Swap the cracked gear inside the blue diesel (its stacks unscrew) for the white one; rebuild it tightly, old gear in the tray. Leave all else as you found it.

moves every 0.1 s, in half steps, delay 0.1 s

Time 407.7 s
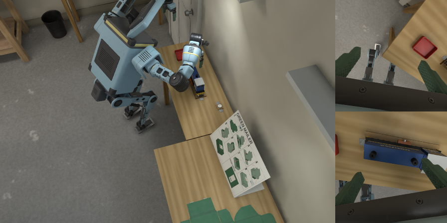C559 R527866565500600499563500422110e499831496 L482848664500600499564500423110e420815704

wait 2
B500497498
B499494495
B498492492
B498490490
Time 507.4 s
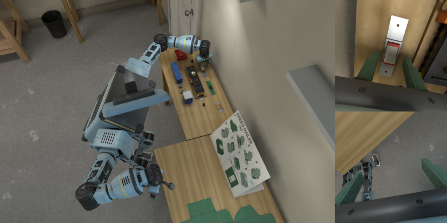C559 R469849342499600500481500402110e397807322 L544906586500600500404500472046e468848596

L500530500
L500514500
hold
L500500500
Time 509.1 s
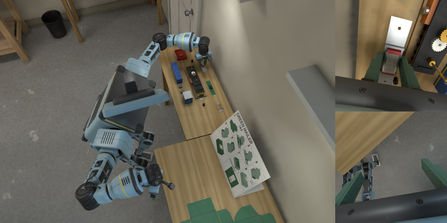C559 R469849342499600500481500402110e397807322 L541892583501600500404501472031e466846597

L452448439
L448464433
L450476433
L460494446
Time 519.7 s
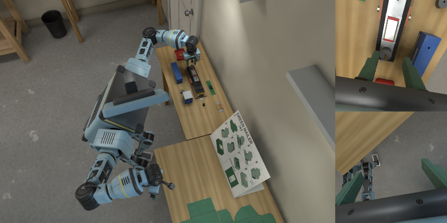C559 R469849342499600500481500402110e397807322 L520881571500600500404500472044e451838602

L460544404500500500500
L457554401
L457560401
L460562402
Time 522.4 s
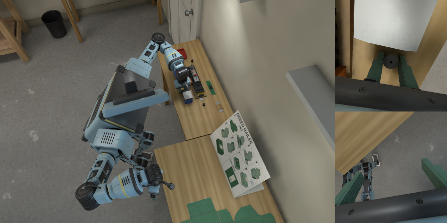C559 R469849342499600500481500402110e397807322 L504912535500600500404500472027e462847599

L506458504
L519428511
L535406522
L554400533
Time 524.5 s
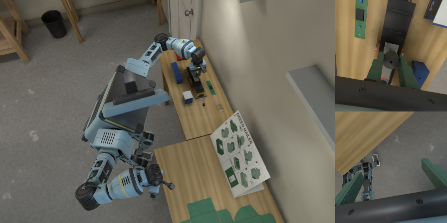C559 R469849342499600500481500402110e397807322 L530884550500600500404500472027e470846595

hold
L500524500
L500546500
L500550500
L500538500
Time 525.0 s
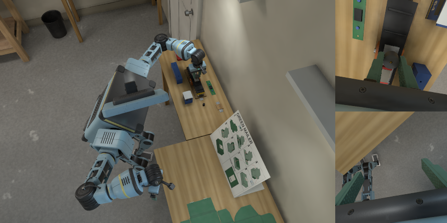C559 R469849342499600500481500402110e397807322 L530889550500600500404500472027e470847596

L500520500
hold
hold
hold
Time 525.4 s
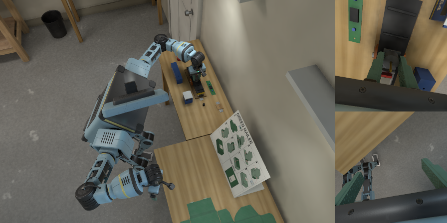C559 R469849342499600500481500402110e397807322 L530894550500600500404500472027e469847596

L500504500500500500511
hold
hold
L500498500
L500478500
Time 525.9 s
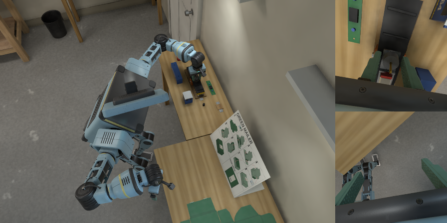C559 R469849342499600500481500402110e397807322 L530894550500600500404500472038e469848596

L500440500e508486497
L508424497e518484493
L524434494
L549470489
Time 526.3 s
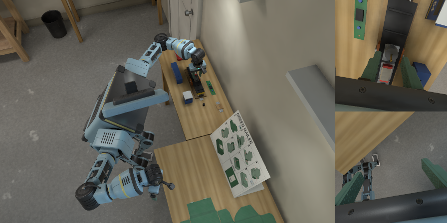C559 R469849342499600500481500402110e397807322 L530884550500600500404500472038e471845595

L577512485
L593550482
L593576482
L575600485
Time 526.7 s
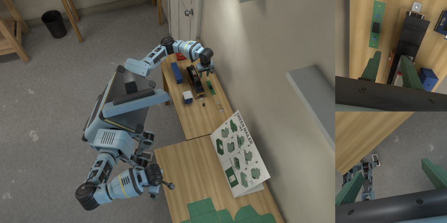C559 R469849342499600500481500402110e397807322 L545885547500600500404500472038e483849587

L550618491e522536474
L524600498
L508550501
hold
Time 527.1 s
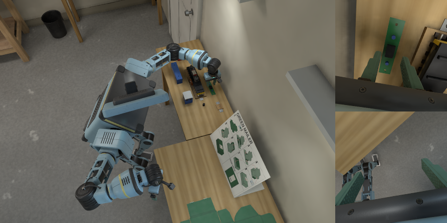C559 R469849342499600500481500402110e397807322 L556906544499600500404500472038e489856581

hold
hold
L500520500500500500494
L500534500
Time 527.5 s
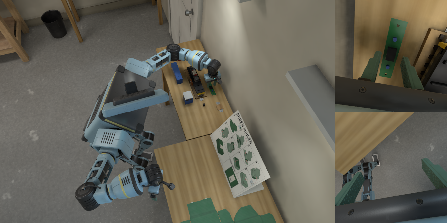C559 R469849342499600500481500402110e397807322 L556907544500600500404500472038e489856581

L500528500
hold
hold
hold
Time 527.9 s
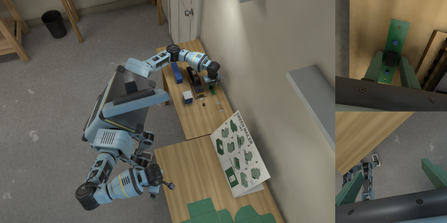C559 R469849342499600500481500402110e397807322 L556912544500600500404500472032e489858581

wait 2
L500500500500498500468
hold
L500500500500500500500
hold
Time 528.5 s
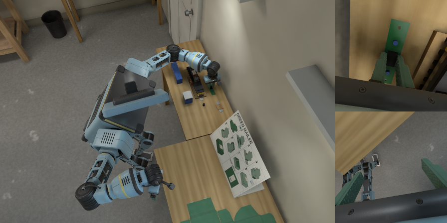C559 R469849342499600500481500402110e397807322 L556912544500600500404500471017e489858581

hold
hold
L500488500
L498466500
L492438505
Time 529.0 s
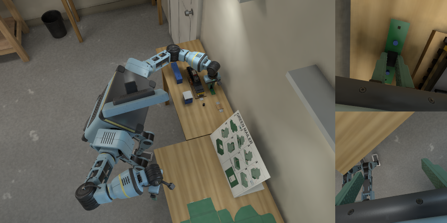C559 R469849342499600500481500402110e397807322 L556911544500600500404500472017e489858581

L481414511
L463406522
L446414534
L431428543
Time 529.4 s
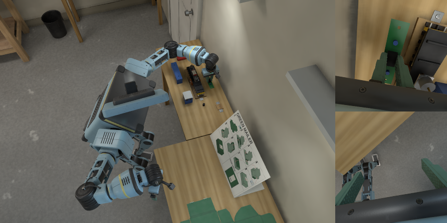C559 R469849342499600500481500402110e397807322 L551893548501600500404501472017e486853584

L421442547
L417454550
L419466549
L433484542
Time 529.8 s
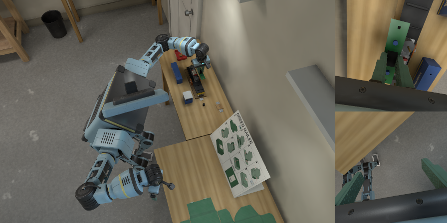C559 R469849342499600500481500402110e397807322 L534881558501600500404501472017e472846594

L454506527
L477514514
hold
hold
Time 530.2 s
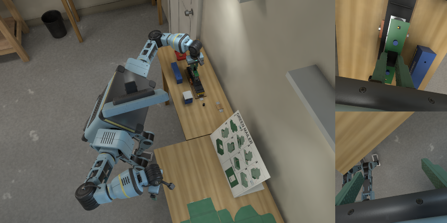C559 R469849342499600500481500402110e397807322 L526881563500600500404500472017e460842599

L500500500
hold
L500502502500502500500
L500504502
L500508502500502500500
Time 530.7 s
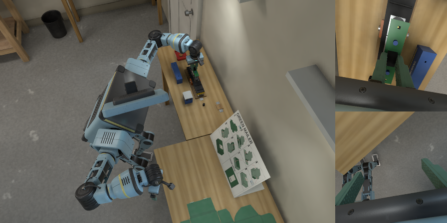C559 R469849342499600500481500402110e397807322 L526882563500600500404500473017e460842600

L500514502
L500516502
hold
hold
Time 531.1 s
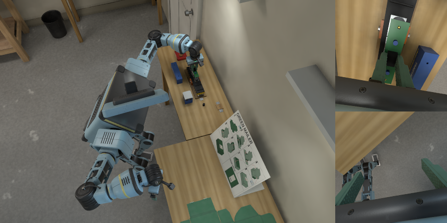C559 R469849342499600500481500402110e397807322 L526884563500600500404500473017e459842600

L500500500
hold
L500508500
L500522502
L500528502
L500524502
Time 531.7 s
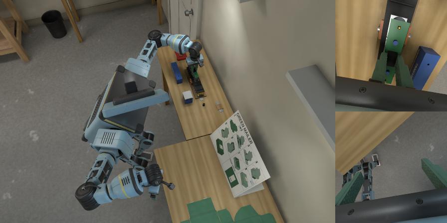C559 R469849342499600500481500402110e397807322 L526886563500600500404500473017e459842600

L500514502
L498506502
hold
hold
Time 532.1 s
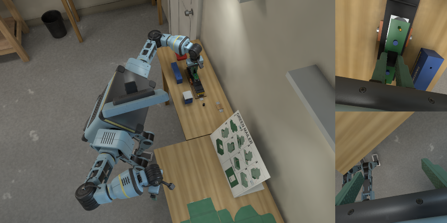C559 R469849341499600500481500402110e397807322 L526889563500600500404500473017e459842600

L500502502500500500540
L500502502500500500540
L500502500500500500538
hold
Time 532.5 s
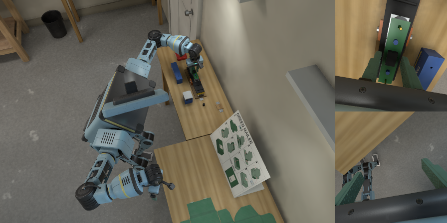C559 R469849342499600500481500402110e397807322 L526890564500600500404500473044e459842600

hold
hold
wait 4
L494482502
L484454507500498500500
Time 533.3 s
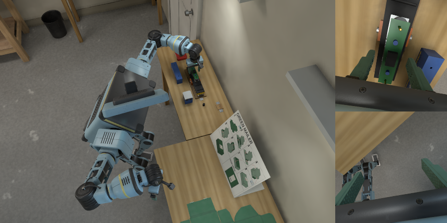C559 R469849342499600500481500402110e397807322 L526890564500600500404500473060e459842600

L459448515500496500500
L427470525e427470517
L402502536e389466517
L390532541
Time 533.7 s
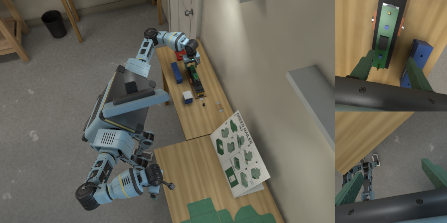C559 R469849342499600500481500402110e397807322 L518881567500600501404500472060e450838602

L398556537
L418574529
L449564517
L478532507
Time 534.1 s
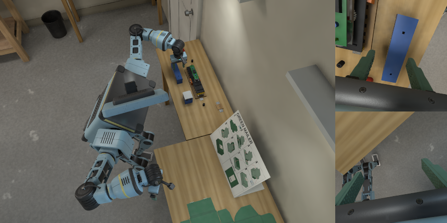C559 R469849342499600500481500402110e397807322 L497892575500600500404500471060e425830603

hold
hold
hold
L502526500
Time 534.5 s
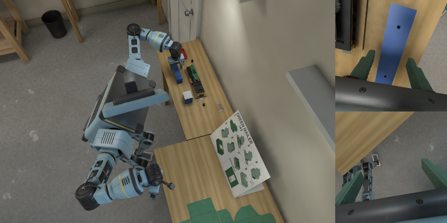C559 R469849342499600500481500402110e397807322 L494896575500600500404500472060e422829602

L502550500
L502552500e512510503
L500538500
L500520500
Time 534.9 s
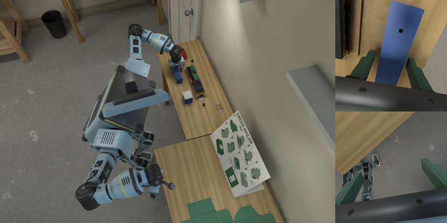C559 R469849342499600500481500402110e397807322 L494905575500600500404500471060e425830603

L500506500
hold
hold
L500500500500500500476
hold
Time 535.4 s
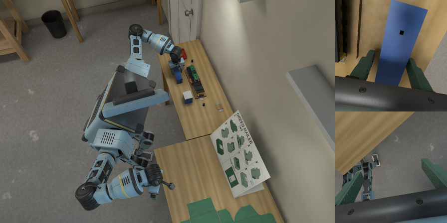C559 R469849342499600500481500402110e397807322 L494906575500600500404500471060e425830603

hold
hold
L502496500
L508474497
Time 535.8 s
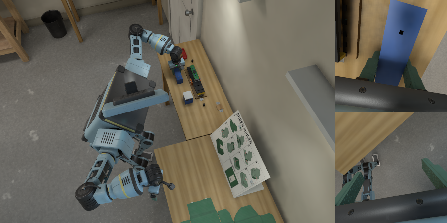C559 R469849342499600500481500402110e397807322 L494906575500600500404500472042e425830603

L518448493500502500494
L539426485
L561414478
L574410471
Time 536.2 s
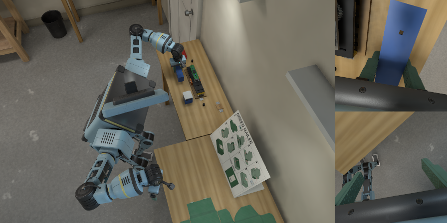C559 R469849342499600500481500402110e397807322 L498897574500600500404500472042e428831603

L578412471
L578412471
L574418471
L565438476
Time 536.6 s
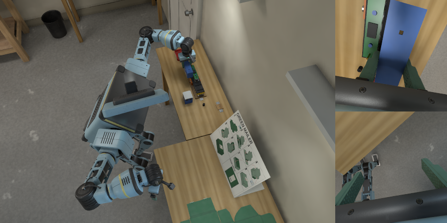C559 R469849342499600500481500402110e397807322 L515878568500600500404500473042e448837603

L551468481
L531512488
L516550495
L504564500
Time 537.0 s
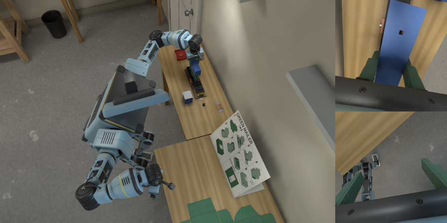C559 R469849342499600500481500402110e397807322 L526871563500600500404500473042e463842599

L500556500
L500532500
L500510500
hold
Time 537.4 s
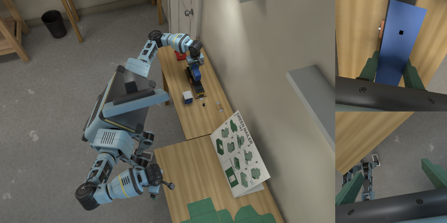C559 R469849342499600500481500402110e397807322 L526882563500600500404500473042e460842600

hold
L500500500
L500504498500498500500
L500518498
L500530500
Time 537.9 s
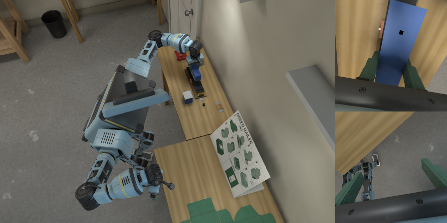C559 R469849342499600500481500402110e397807322 L526883563500600500404500472042e460842600

L500534502
L500532500
L500526500
L500520500
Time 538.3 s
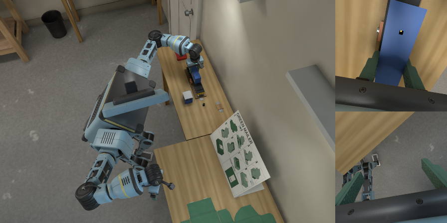C559 R469849342499600500481500402110e397807322 L526890563500600500404500472042e459843600

hold
hold
hold
L500508500
L500516500
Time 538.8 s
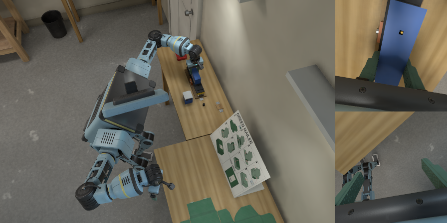C559 R469849342499600500481500402110e397807322 L526892563500600500404500472042e459843600

L500514500
L500504500
hold
hold
L500502500500500500511
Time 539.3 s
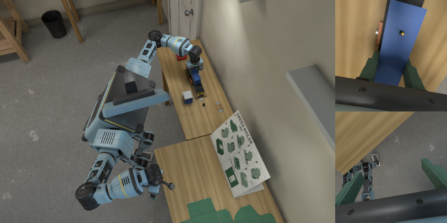C559 R469849342499600500481500402110e397807322 L526894563500600500404500472042e459843600

hold
hold
hold
L500480500
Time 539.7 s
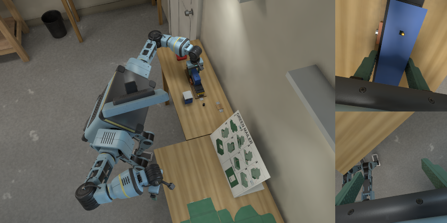C559 R469849342499600500481500402110e397807322 L526894563500600500404500472053e459843600

L498448500
L498424506500488500500
L499418516500466500500
L498436538500448500500
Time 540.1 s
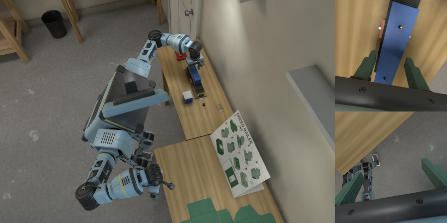C559 R469849342499600500481500402110e397807322 L526882564500600500406500466053e459842600

L498466568500442500500
L496496592500440500500
L495518607500440500500
L495532613500442500500e463490510
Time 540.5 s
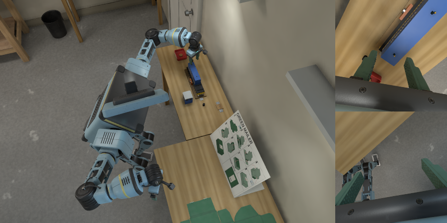C559 R469849342499600500481500402110e397807322 L526877579500600500429500429053e455840601

L495538615500442500500e468496508
L495548603500442500500e478498503
L496564584500442498500e484500505
L498588556500454500500e494502500
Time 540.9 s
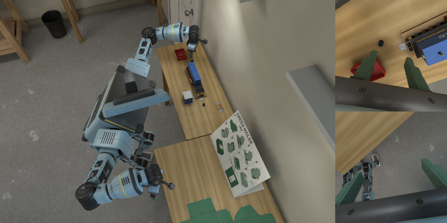C559 R469849342499600500481500402110e397808322 L525886602500600500466500406053e449838602

L502602528502474500500
L501588508
L500542500
L500508500500500498500
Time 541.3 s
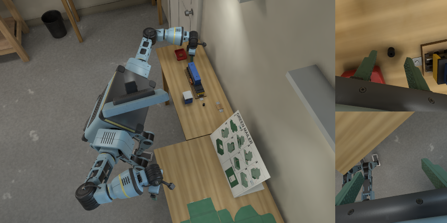C559 R469849342499600500481500402110e396807322 L524904608499600500482500402053e449839602

hold
hold
L500520498500500500479
L500538498
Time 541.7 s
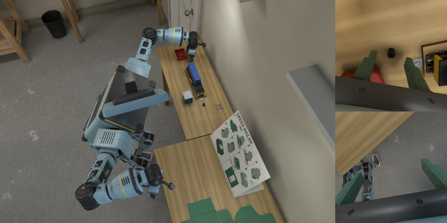C559 R469849342499600500481500402110e397807322 L525905608500600500483500402052e448839603

L502540498
L502528500
L500516500
hold
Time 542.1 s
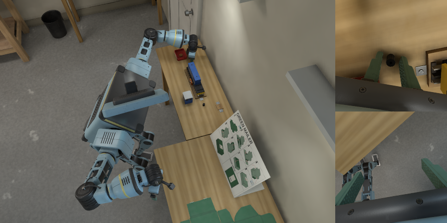C559 R469849342499600500481500402110e397807322 L525912608500600500483500402032e450840602

hold
hold
L500500500500500500468
hold
hold
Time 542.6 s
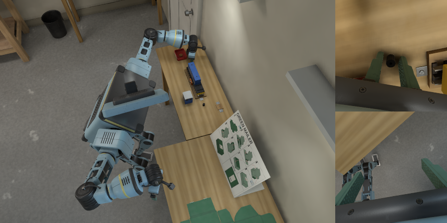C559 R469849342499600500481500402110e397807322 L525912608500600500483500402022e450840602

hold
L500484500500492500500
L500456498500476500500
L499424486500458500500
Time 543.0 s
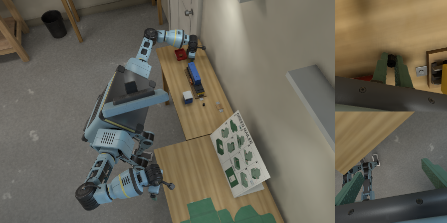C559 R469849342499600500481500402110e397807322 L525911608500600500485500401015e450840602

L498402468500444500500
L496396446500434500500
L495408422498430500500
L494426404498430500500
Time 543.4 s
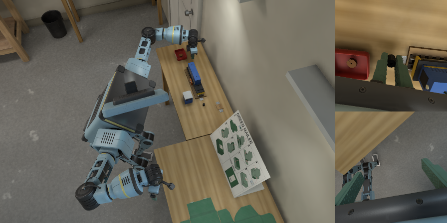C559 R469849342499600500481500402110e397807322 L524892601501600501523501403015e447837603

L493444394498430500500
L494470408498434500500
L496498436498442500500
L498512464498458502500
